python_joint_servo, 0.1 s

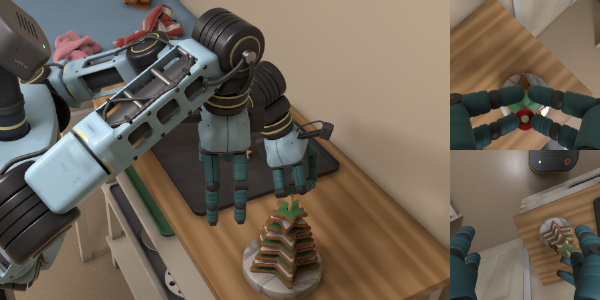R joints -17 145 50 75 140 -115 -60, 398 -259 369, 0 0 -100, 0 100 0, 112, tips 19 -66 131, 19 66 131, -19 66 131, -19 -66 131. L joints 115 -9 -90 50 -85 81 -54, 574 -118 219, 43 -18 -88, -40 -92 0, 2, tips 19 10 106, 19 -8 106, -19 -14 109, -19 14 109. Torso joints 552. Base. Camera 310 -882 912, 12 78 -61, 99 -12 4
right.servo_j([-0.295, 2.533, 0.865, 1.306, 2.452, -2.010, -1.047])
right.gripper.move(0.112)
right.move_thumb(0.019, -0.066, 0.131)
right.move_index(0.019, 0.066, 0.131)
right.move_middle(-0.019, 0.066, 0.131)
right.move_ring(-0.019, -0.066, 0.131)
left.servo_j([2.012, -0.150, -1.562, 0.865, -1.488, 1.413, -0.935])
left.gripper.move(0.002)
left.move_thumb(0.019, 0.010, 0.106)
left.move_index(0.019, -0.008, 0.106)
left.move_middle(-0.019, -0.014, 0.109)
left.move_ring(-0.019, 0.014, 0.109)
torso.move(0.552)
base.move(0.000, 0.000, 0.000)

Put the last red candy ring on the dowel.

left.servo_j([2.004, -0.139, -1.568, 0.889, -1.493, 1.404, -0.922])
left.move_index(0.019, -0.008, 0.105)
left.move_middle(-0.019, -0.008, 0.105)
left.move_ring(-0.019, 0.008, 0.105)
